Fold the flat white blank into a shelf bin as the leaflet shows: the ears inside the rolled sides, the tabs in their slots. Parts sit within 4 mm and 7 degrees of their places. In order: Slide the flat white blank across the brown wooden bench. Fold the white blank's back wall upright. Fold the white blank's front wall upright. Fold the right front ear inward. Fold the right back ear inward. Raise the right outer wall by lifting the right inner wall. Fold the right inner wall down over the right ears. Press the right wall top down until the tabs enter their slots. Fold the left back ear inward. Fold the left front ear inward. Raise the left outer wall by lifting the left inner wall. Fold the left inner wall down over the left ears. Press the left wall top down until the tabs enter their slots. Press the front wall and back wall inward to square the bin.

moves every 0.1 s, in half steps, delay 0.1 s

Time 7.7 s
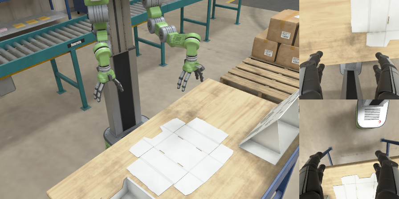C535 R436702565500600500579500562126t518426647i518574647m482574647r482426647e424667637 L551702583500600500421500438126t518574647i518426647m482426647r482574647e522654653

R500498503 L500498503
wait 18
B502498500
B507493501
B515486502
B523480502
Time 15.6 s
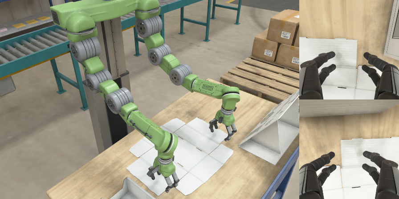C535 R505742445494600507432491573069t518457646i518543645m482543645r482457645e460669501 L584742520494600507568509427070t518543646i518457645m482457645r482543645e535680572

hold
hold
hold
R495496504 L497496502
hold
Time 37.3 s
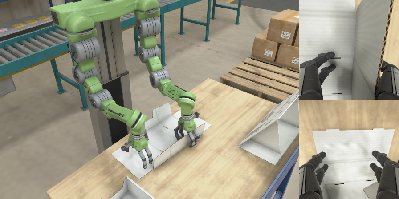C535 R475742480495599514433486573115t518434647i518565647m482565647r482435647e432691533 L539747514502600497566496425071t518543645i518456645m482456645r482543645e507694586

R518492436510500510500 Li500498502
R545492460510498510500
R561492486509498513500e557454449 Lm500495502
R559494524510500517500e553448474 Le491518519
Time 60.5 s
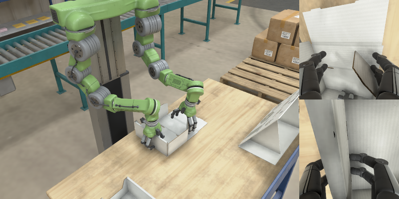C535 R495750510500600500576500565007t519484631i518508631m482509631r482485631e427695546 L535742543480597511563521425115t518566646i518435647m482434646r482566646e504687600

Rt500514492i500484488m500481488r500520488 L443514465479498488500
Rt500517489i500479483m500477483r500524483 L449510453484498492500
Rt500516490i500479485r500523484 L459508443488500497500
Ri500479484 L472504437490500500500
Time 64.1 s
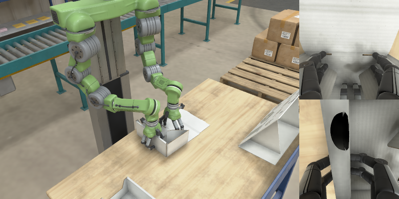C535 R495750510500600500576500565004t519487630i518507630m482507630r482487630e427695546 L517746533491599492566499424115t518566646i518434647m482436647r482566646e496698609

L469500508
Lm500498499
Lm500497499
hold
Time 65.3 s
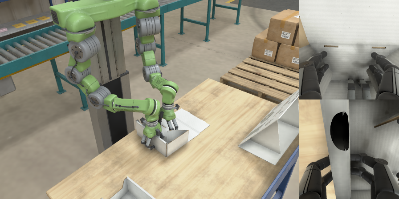C535 R495750510500600500576500565004t519487630i518507630m482507630r482487630e427695546 L515745533490599491566500425100t518558647i518441647m482442647r482558647e496698609

L588492543507496493500t500495500i500512500m500512500r500488500
L584486558510482490500t500496500i500512496m500512495r500488495
L573480563510468490500t500495500i500512492m500512491r500488491
L559482558510458490500t500493499i500513486m500513485r500487485
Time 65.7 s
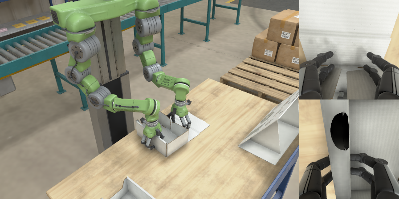C535 R495750510500600500576500565004t519487630i518507630m482507630r482487630e427695546 L532744541494600495570501428080t518551647i518455646m482456645r482545645e497696610

L546486546508452494500t500491496i500510488m500507491r500493491
L533492533506446498500t500491491i500503493m500504493r500496493
L526496523503444500500t500491488i500502497m500502497r500498497
L523498518501444502500t500489491i500501499m500501499r500499499
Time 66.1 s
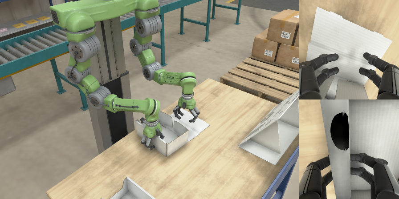C535 R495750510500600500576500565004t519487630i518507630m482507630r482487630e427695546 L543741552498600499590501457056t518540642i518469632m482468632r482532632e497695611

L521498519500444503500t500490499i500511496m500510496r500490496
L522498521500446503500t500502502i500501500m500501500r500499500
L524498520501446502500t500501496
L523498518501444502500t500501495
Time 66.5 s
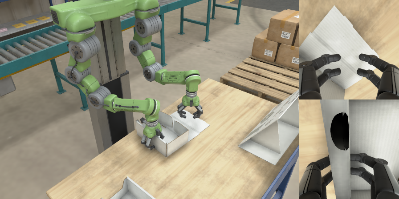C535 R495750510500600500576500565004t519487630i518507630m482507630r482487630e427695546 L548741556497600498600503498040t518530636i518474629m482474629r482526629e498697611

L521498519500444503500t500498497m500498501
L523498518500444503500t500499499i500499500r500501500
L523498518501446502500m500499500
L523498518501446502500
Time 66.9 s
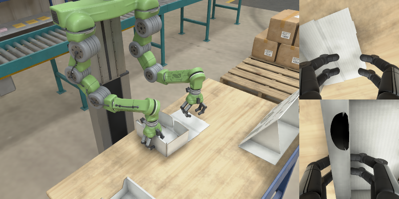C535 R495750510500600500576500565004t519487630i518507630m482507630r482487630e427695546 L554740560496600496590505544045t518531631i518470631m482470631r482530631e500698610

L521500519500446503500
L519504516500446503500
L517516513500456500500
L509536509500478500500
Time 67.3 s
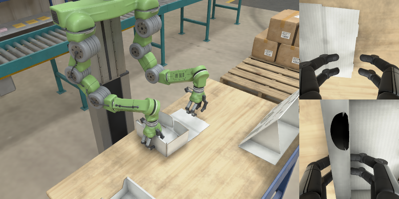C535 R495750510500600500576500565004t519487630i518507630m482507630r482487630e427695546 L558741563495600495568507573045t518531631i518470631m482470631r482530631e501700610

L504542505500494500500
Rt499514490i501479485m501478483r501525482 L501524502
hold
L498498501
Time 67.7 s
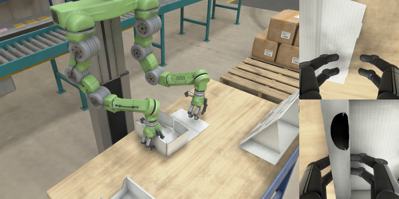C535 R495750510500600500576500565004t519487630i518507630m482507630r482487630e427695546 L560748564496600494560507580045t518531631i518470631m482470631r482530631e501702610

hold
hold
hold
L497500500
hold
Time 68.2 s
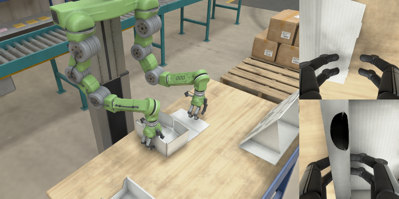C535 R495750510500600500576500565004t518487630i518507630m482507630r482487630e427695546 L559748564496600494560507579045t518531631i518470631m482470631r482530631e500703610

hold
L491510504
L482520506
L478520501
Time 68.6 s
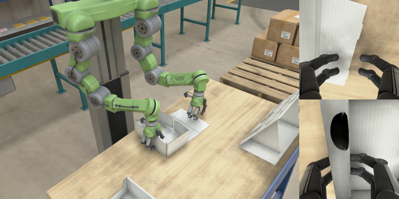C535 R495750510500600500576500565004t518487630i518507630m482507630r482487630e427695546 L558750565496600495560507579045t518531631i518470631m482470631r482530631e499703612

L479512495
L482504488
L483500487500500503500
L490496493499500516500
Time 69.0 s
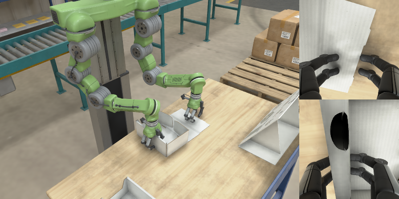C535 R495750510500600500576500565004t518487630i518507630m482507630r482487630e427695546 L554752563496600495561507579046t518532631i518470631m482470631r482530631e497704613

L495492496499498530500
L499490498501496536500t500495498
L500488497505496538500t500494498
L500490497510496537500t500493498
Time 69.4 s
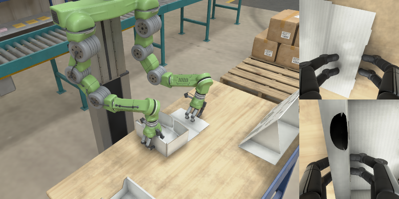C535 R495750510500600500576500565004t518487630i518507630m482507630r482487630e427695546 L553750563475597495557518580049t518535632i518470631m482470631r482530630e504701608

L498490497510498535500t500492498
L492492499507510520500
L487496499503522508500t500491497
Ri501479486m501478482r501525481 L486498498501528502500
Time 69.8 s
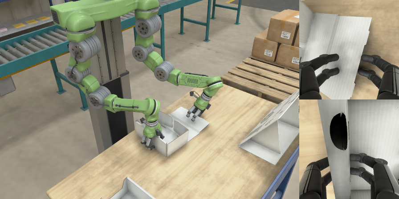C535 R495750510500600500576500565004t518487630i518507630m482507630r482487630e427695546 L553748563457590503557524579048t518533631i518470631m482470631r482530630e514691602

L484498499500530500500t500491497
L486498501498530501500
L486500501498528501500
L486500501500528500500t500492498
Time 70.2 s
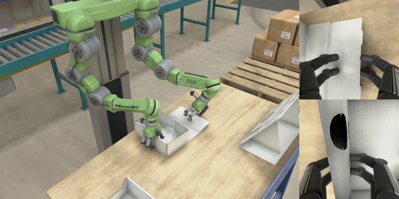C535 R495750510500600500576500565004t518487630i518507630m482507630r482487630e427695546 L551748564459590514574524562045t518531630i518470631m482470631r482530630e514687601

L486498501500530500500
L491496501494528499500t500492498
L494494502488524497500
L495492504481522494500
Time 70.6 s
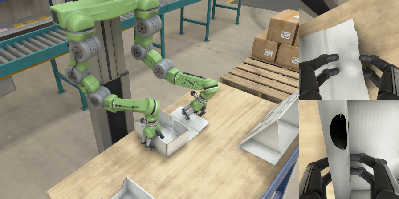C535 R495750510500600500576500565004t518487630i518507630m482507630r482487630e427695546 L550748565463591519585525547043t518529630i518470631m482470631r482530630e513686600

L495490504474518491500
L492486499470508492500t500497499
L488482494468496493500t500498500
L482482486472482495500t500499501
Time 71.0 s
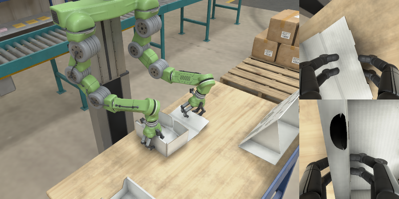C535 R495750510500600500576500565004t518487630i518507630m482507630r482487630e427695546 L549746565470595504590527534041t518527628i518470631m482470631r482532631e506689606

L475480476476472498500t500499502
L473474470484468502500t500500502
L473466470491464504500
L470458465496466505500t501501500
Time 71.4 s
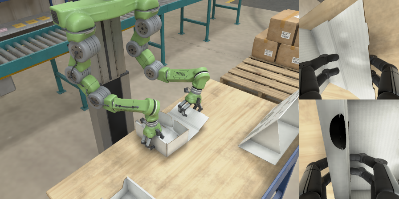C535 R495750510501600501576499565004t518487630i518507630m482507630r482487630e427695546 L545741559472595484582532547041t518527631i518470631m482470631r482531631e499694611

L465450461496472505500t501502500
L457446457496482505500
L449446453496492505500t500501500
L441454449495498506500r500498500
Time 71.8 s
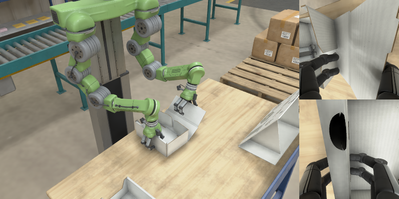C535 R495750510501600501576499565004t518487630i518507630m482507630r482487630e427695546 L536730550473593477571536560045t519531631i518470631m482470631r482531631e497694612

L437462447495500506500
L436468445495500506500t500499499
L437472447493500507500
L444480454491500509500
